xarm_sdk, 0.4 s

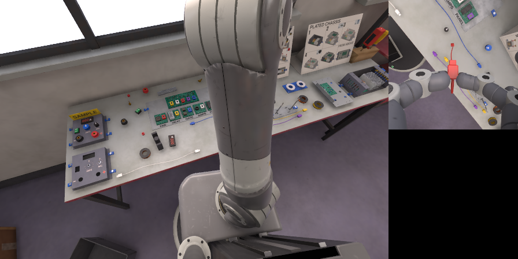R 526 -139 416, 6 13 -99, 89 -45 0, 7, tips 0 -16 159, 30 93 177, 0 14 161, -30 93 177. Base. Camera 6 148 852, 49 -7 -87, -13 -99 0
arm.set_servo_cartesian([525.6, -139.3, 415.8, -179.9, -8.1, 63.1])
arm.set_gripper_position(39)
arm.move_thumb(0.0, -16.3, 158.5)
arm.move_index(30.3, 93.2, 177.3)
arm.move_middle(0.0, 14.1, 160.8)
arm.move_ring(-30.3, 93.2, 176.9)
base.move(0.0, 0.0, 0.0)

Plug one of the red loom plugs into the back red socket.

arm.set_servo_cartesian([550.2, -108.8, 375.9, -180.0, -7.9, 63.1])
arm.set_gripper_position(0)
arm.move_thumb(0.0, -4.3, 150.5)
arm.move_index(30.3, 94.2, 176.3)
arm.move_middle(0.0, -4.9, 148.8)
arm.move_ring(-30.3, 94.2, 175.9)
